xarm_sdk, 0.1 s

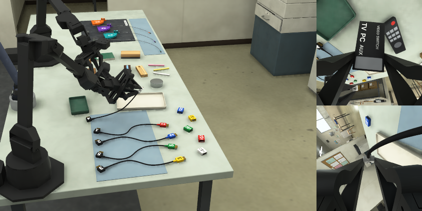R 450 -146 111, 81 42 -40, -50 17 -85, 18. L 305 15 110, 33 -14 -93, 54 84 6, 51. Camera 245 -1494 827, 18 85 -50, 98 -20 2
right.set_servo_cartesian([450.0, -146.2, 111.2, -115.1, 20.7, -71.8])
right.set_gripper_position(236)
left.set_servo_cartesian([304.5, 14.9, 110.4, 176.3, 20.6, 146.1])
left.set_gripper_position(663)

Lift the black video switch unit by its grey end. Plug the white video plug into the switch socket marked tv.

right.set_servo_cartesian([436.4, -135.6, 121.0, -111.6, 11.4, -63.8])
right.set_gripper_position(107)
left.set_servo_cartesian([350.8, -8.0, 127.8, 185.3, 27.0, 158.6])
left.set_gripper_position(534)
